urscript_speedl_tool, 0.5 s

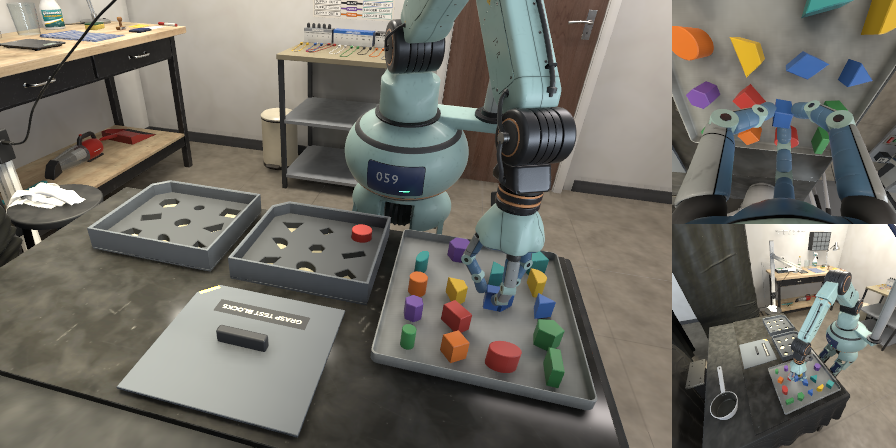R 263 443 555, 0 100 -1, 82 -1 -58, 21, tips 0 -19 146, 16 10 146, -16 9 146. Base. Camera 1280, 1 51 86, 100 -3 0

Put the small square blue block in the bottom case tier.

speedl(in_tool([0.034, -0.228, -0.042, 0.00, 0.00, 0.44]), a=5)
rq_move(245)
set_thumb([0.000, 0.005, -0.003])
set_index([-0.007, -0.005, -0.005])
set_middle([0.005, -0.005, -0.004])
set_base([0.000, 0.000, 0.000])
